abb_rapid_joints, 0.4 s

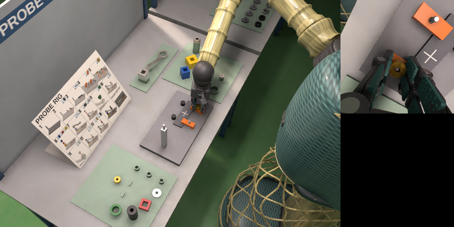R joints 106 44 53 130 82 63 167, 531 -140 60, 0 0 -100, 99 13 0, 24. Torso joints 748. Base. Camera 401 727 1281, 16 -53 -83, -95 -31 1
MoveAbsJ [105.7,43.7,52.8,130.3,81.7,62.7,167.5], vmax, fine, tool0;
g_MoveTo 24.4;
Set_torso [747.8];
Set_base [0.0,0.0,0.0];

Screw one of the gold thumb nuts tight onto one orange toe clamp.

MoveAbsJ [105.7,43.6,52.8,130.0,82.4,62.8,167.0], vmax, fine, tool0;
g_MoveTo 35.4;
Set_base [-0.1,0.0,0.0];
